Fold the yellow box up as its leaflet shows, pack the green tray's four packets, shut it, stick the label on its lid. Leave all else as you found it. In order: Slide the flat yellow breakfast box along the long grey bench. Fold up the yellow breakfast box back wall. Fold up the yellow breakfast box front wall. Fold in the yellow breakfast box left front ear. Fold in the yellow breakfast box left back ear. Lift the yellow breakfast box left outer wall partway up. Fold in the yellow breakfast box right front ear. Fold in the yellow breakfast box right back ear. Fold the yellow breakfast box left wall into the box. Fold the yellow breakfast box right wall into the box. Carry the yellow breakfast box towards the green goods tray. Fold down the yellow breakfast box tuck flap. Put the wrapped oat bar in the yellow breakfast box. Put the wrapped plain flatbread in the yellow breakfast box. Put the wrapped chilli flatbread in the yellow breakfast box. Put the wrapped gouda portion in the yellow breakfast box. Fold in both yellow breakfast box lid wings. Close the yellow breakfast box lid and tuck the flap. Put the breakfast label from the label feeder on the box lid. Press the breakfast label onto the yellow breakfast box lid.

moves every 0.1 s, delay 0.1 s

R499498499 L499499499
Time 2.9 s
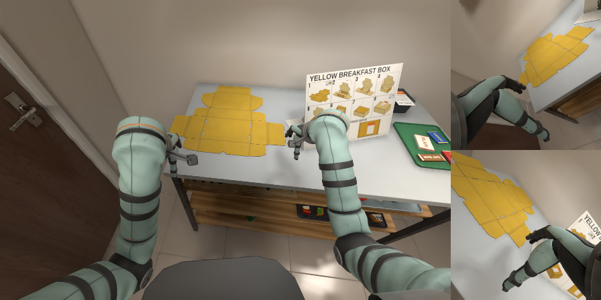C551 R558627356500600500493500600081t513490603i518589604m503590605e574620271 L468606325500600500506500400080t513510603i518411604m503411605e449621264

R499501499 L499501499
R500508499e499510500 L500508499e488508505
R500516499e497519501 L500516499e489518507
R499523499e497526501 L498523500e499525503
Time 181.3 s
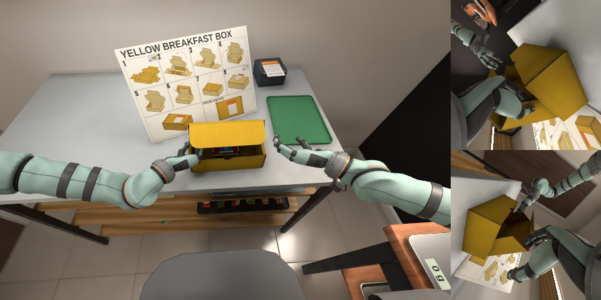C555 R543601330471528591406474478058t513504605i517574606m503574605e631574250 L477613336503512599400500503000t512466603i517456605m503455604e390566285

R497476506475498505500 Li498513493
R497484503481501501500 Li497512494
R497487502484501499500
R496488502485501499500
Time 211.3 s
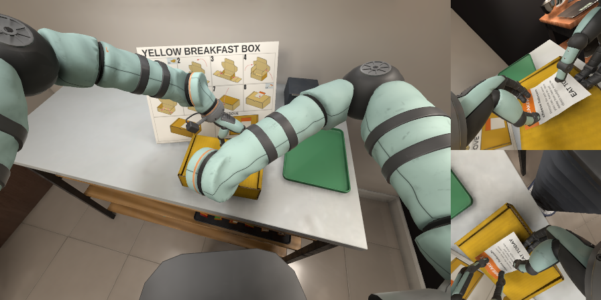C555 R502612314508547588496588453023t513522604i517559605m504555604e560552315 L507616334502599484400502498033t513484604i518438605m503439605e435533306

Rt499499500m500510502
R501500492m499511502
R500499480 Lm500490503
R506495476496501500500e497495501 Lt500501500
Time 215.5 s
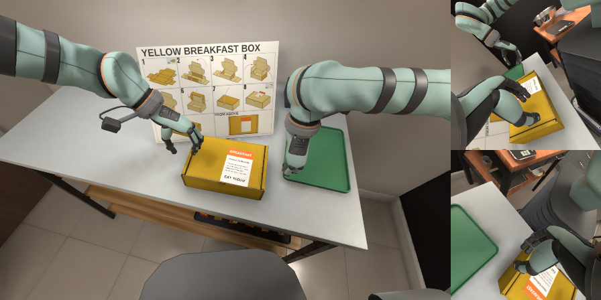C555 R541602315509589545483546413025t512521604i517558605m504558605e607546297 L473595317501599483400501498034t513484604i517437606m504438605e404511287

L485495499
L496498499
hold
L500499499
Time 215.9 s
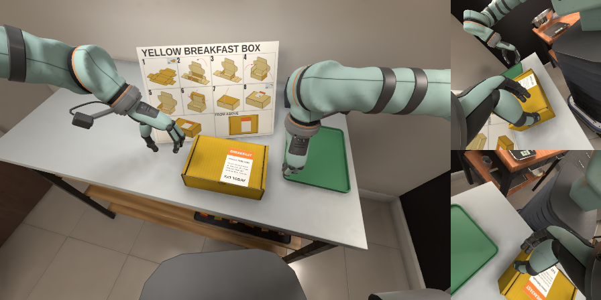C555 R541602315509589545483546413025t512521604i517558605m504558605e607546297 L465593316501599483400500499034t513484604i517437606m504438605e399511283

R498499499500500501500 L501499499
R491501496501500505500 L510502499
R482504493502500510500 L522505500
R472509490503500517500 L536508502500501500500
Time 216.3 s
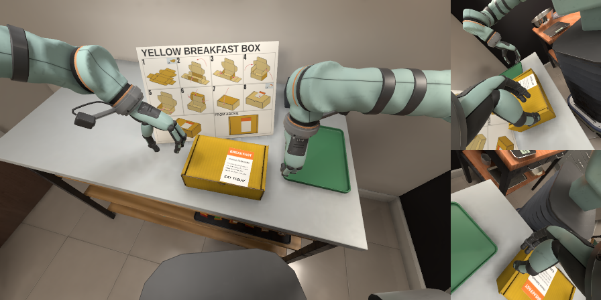C555 R538603314504589546481546413025t512521604i517558605m504558605e608549297 L469594316500598483400500499034t513484604i517437606m504438605e403511285

R466514489504500521500 L548510503500502500500
R471519492503500516500 L552512503
R481521495502500509500 L552513502500501499500
R490516497 L551512502501502499500
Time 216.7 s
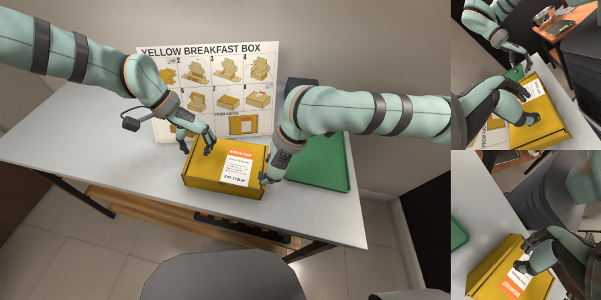C555 R526609311485586550471544415025t512521604i517558605m504558605e607559296 L486599318499598482400499501034t513484604i517437606m504437605e415513294

R496510498 L549513502
R499506499 L539519501501501499500
R499503499 L526524500
R499501498 L513522499
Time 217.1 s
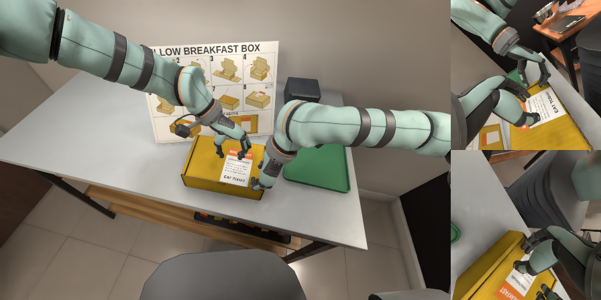C555 R523615311482584550470544415025t512521604i517558605m504558605e606565296 L507607319499598482400500504034t513484604i517437606m504437605e434522302

L503517499
L499512499500500500500
Ri501501501 L499510499
L499508499
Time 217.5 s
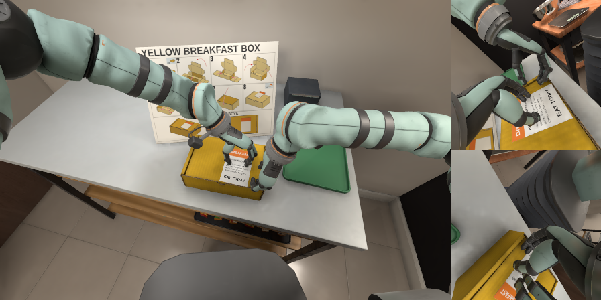C555 R523615310482585550470544415024t512521604i517557605m504558605e606565296 L510614319499598482400500504034t513484604i517437606m504437605e436526304

L499506500
L498505501
Ri500502501 L496504502500499500500
L495504504m499498502
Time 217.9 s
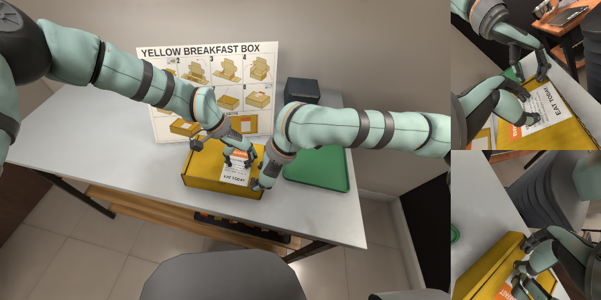C555 R523615311482584550470544415024t512521604i518556605m504558605e606565296 L510616320500598483400501504033t513484604i517437606m504438604e436529305

Ri500503501 L495504506500498501500
L494504507t499501500m498499503
L494504507500498501500t498501500
Ri500504500 L494504507t498501500
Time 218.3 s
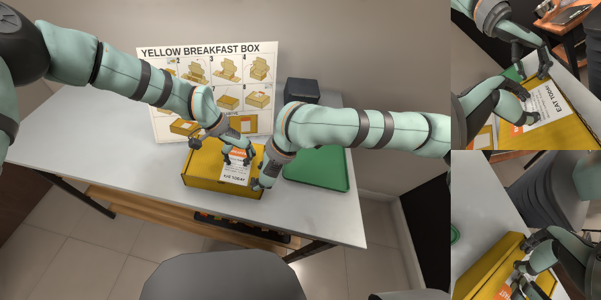C555 R523615311482584550470544415023t512521604i518556606m504558605e606565297 L509616322501599483400501502033t514483604i517437606m504437604e435529305

L494504507500498501500t499501500
Ri500504500 L494505506m498499503
L495505505t501500500
L496505503499499502500
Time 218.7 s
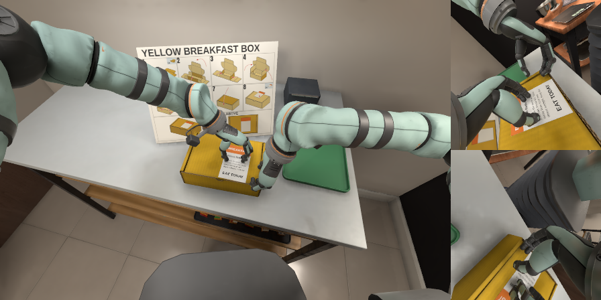C555 R523615311482584550470544415024t512521604i518557605m504558605e606565297 L507616325502599483400502500034t512484604i517437606m504438605e434530305

R499499500
Lm497499502
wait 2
Ri501502501
R499500502
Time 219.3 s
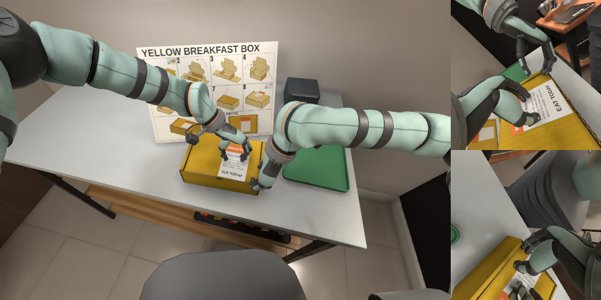C555 R523615311482585550470544415025t512521604i518558606m504558605e606565297 L507616325501599483400501500034t513484604i517437606m503437605e434530306

Ri501501501 Lm497498502
R499500502i501501500
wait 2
Ri500501500
R499497501 L497501502m498499502
R499490501 L497493502
R501484500i499500500 L502490508500500501500
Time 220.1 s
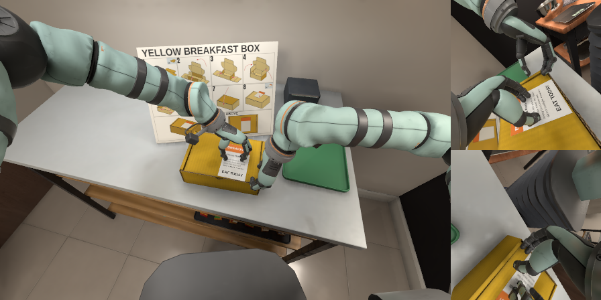C555 R523615311482585550470544415025t512521604i518559605m504558605e605565297 L507616326501599483400501500034t513484604i517437606m502437606e434530306

R504480498i499499500 L509491518500503501500m501500500
R513478498500500498500 L510497518m502501498
R525476502499500495500i500499500 L506504510500501500500
R534478506499500492500 L501507503
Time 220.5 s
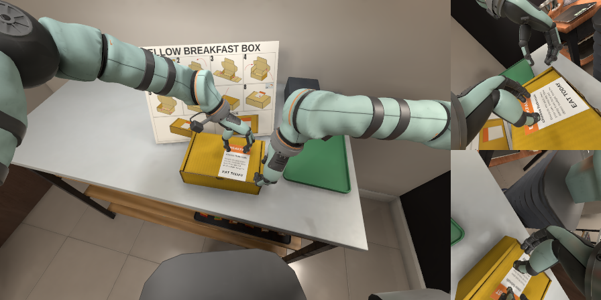C555 R526607311483585550470544415025t512521604i518558605m504558605e608558295 L510613331499598482400500502034t513484604i517437606m502437607e438530305

R538482509498500490500 L499508500
R535487509498500490500 L499506500
R526492507498500492500
R515495505499500495500 L497499499
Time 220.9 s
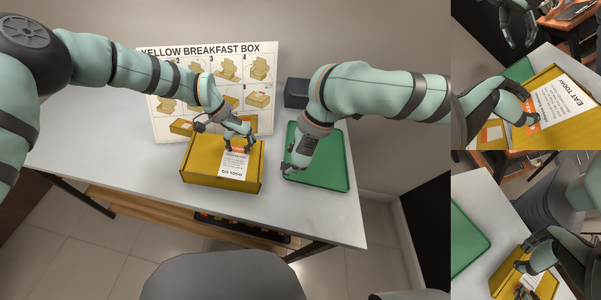C555 R543599315495588548477546414024t512521604i518558605m504558605e615547289 L510616333500598483400501503034t513484604i517437606m504438604e439534306

L497492498m499499502
L495487487
L492487469
R500498497 L489493458
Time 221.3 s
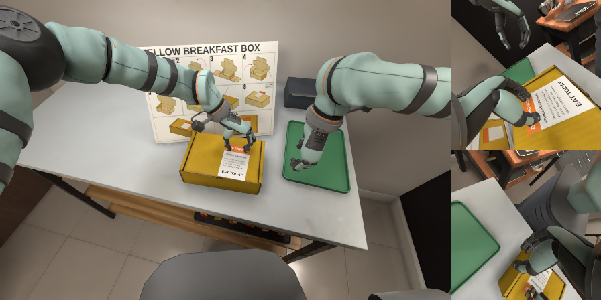C555 R546599315497588547478545414024t512521604i518558605m504558605e615546288 L509613330500598482400500502034t513484604i517437606m503437605e437530304

L489500455m501500500
L491505465
R499499500 L495508482
L498509494
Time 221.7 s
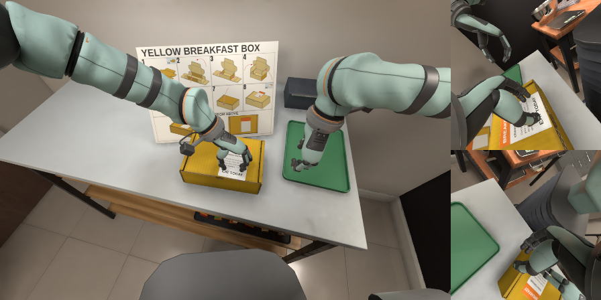C555 R546598316497588548478546414024t512521604i518558605m504558605e616546288 L506613314500599483400500502034t513484604i517437606m504437606e432523303

L499508498
L499506499
Lm499500500
hold
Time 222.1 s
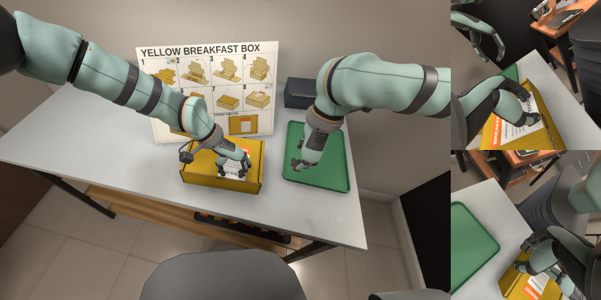C555 R546599316497588547478546414024t512521604i518558605m504558605e615546288 L505617312500598483400500502034t513484604i517437606m504438604e432525303

Lm499499501
hold
Lm500499502
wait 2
Lm499499502
R499498498
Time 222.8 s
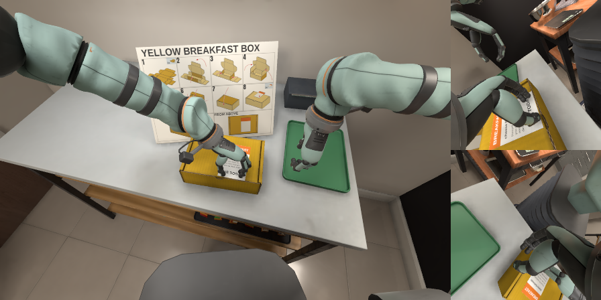C555 R546599316497588547478546414024t512521604i518558605m504558605e615546289 L505617313500599483400501503034t513484604i517437606m504438604e431525303

Lm499498503
hold
hold
hold
L498496499
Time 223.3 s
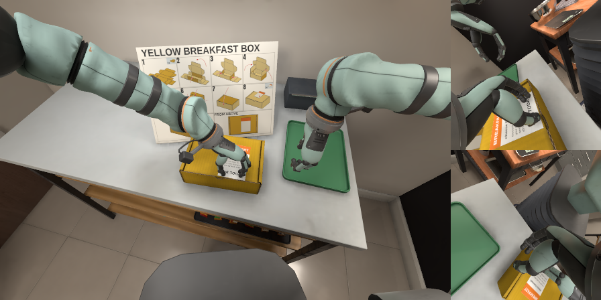C555 R546598316497588547478546414024t512521604i518558605m504558605e616546289 L505616313501599483400501503034t513484604i517437606m503438605e431525304

L498489499m499497502
L496482500m500499500
L492477500m501501498
L481471501
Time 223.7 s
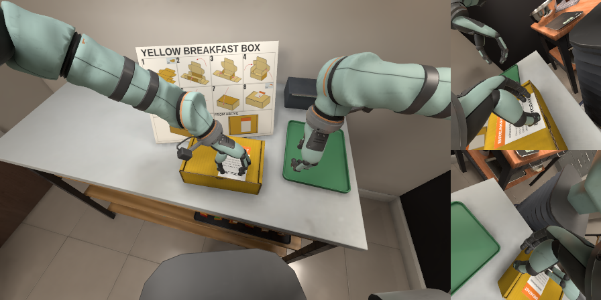C555 R546598315497588547478546414024t512521604i518558605m504558605e616545288 L504611312500598482400500502035t513484604i517437606m503436607e430520301

L470468503e471483486
L460475505e464488484
L453484506e462495484
L450488506
